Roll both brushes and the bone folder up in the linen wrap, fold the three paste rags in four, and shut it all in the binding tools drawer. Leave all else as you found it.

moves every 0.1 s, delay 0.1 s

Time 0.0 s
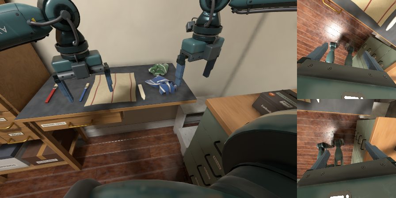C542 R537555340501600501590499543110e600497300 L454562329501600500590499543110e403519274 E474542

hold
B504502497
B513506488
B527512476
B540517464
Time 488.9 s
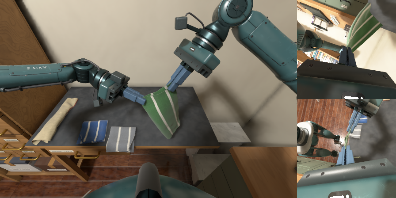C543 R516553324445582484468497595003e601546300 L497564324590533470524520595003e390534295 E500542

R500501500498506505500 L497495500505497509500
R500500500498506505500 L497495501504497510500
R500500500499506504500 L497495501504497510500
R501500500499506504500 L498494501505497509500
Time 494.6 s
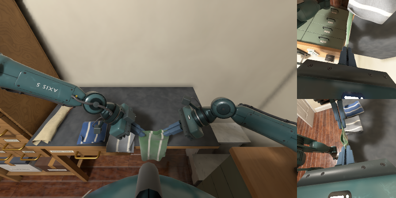C543 R516603319423564500500500600003e617571274 L495604319564577500500500600003e403514300 E500542

R500514519 L500513518e500519506
R500514519 L500514519e501518506
R500514518 L500514519
R500514519 L500514519
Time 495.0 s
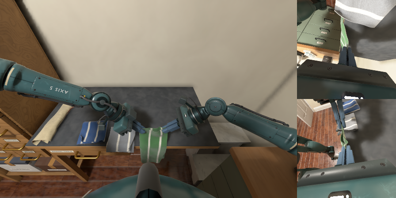C543 R516609327423564500500500600003e614575276 L495609327564577500500500600003e404522303 E500542

R500515519 L500514519
R500514519 L500513519
R500511519 L500510519
R500507521 L500506521
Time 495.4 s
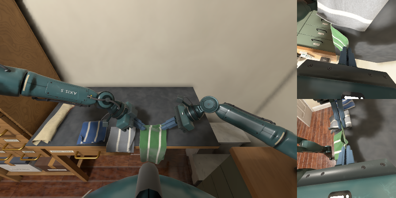C543 R516615335423564500500500600003e609578280 L495615335564577500500500600003e404530305 E500542

R500505521 L500505521
R500504521 L500505521
R500505521 L500505521
R500505521 L500504521
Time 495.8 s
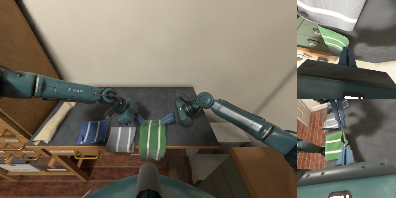C543 R516617344423564500500500600003e604579284 L495617343564576500500500600003e406536307 E500542

R500505521 L500504521
R500504520 L500504520
R499503518 L500503518
R499502516 L500502516
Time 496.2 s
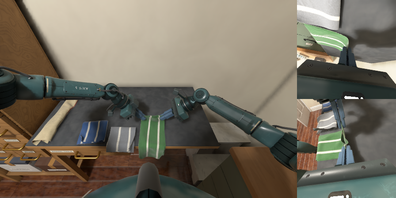C543 R516618352423564500500500600003e599580288 L495619352564576500500500600003e409541308 E500542

R500502514 L500501515
R500501514 L500501514
R500501514 L500501514
R500501515 L499501515
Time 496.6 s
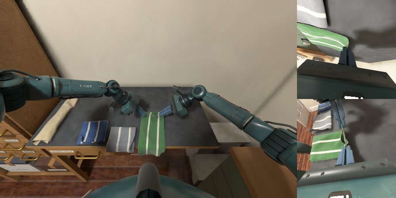C543 R516619359423564500500500600003e594580292 L495619358565576500500500600003e412544309 E500542

R500501515 L500501515
R500501513 L501501514
R500500508 L500501508
R500500503
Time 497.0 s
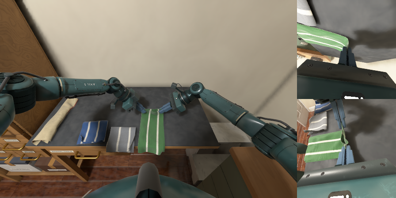C543 R516619364423564500500500600003e589579296 L495620364565576500500500600003e416547311 E500542

hold
hold
hold
hold
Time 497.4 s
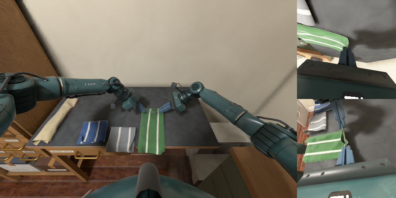C543 R516619365423564500500500600003e589579296 L495620364565576500500500600003e416547311 E500542

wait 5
Le497509498
Le494518496
Re501497502 L500501501500500500500e494523494
Le496523494
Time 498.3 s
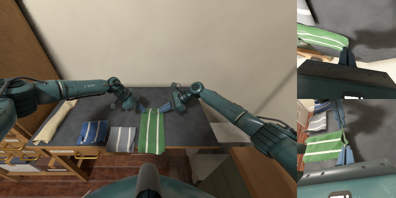C543 R516619365423564500500500600003e589579296 L495619364564576500500500600003e415550310 E500542

Le497522494
L500500500e498523493
Le499522493
Le501523493
